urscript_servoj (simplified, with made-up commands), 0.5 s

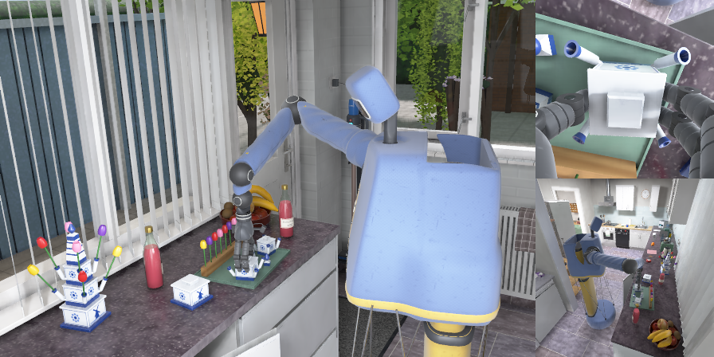R joints 110 44 -124 125 -65 1 75, 612 -238 1010, 0 0 -100, -3 100 0, 67, tips 0 -45 176, 15 44 178, -15 44 178. Torso joints 816. Base. Camera -47 1626 1950, 27 -92 -29, -96 -27 -5
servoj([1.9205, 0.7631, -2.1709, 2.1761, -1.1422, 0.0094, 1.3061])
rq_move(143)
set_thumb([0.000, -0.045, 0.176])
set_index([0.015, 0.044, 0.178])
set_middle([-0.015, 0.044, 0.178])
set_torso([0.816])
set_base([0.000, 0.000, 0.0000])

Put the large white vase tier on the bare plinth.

servoj([1.9903, 0.7072, -2.1100, 2.1503, -1.1873, 0.1199, 1.4018])
rq_move(168)
set_thumb([0.000, -0.028, 0.173])
set_index([0.015, 0.030, 0.176])
set_middle([-0.015, 0.030, 0.176])
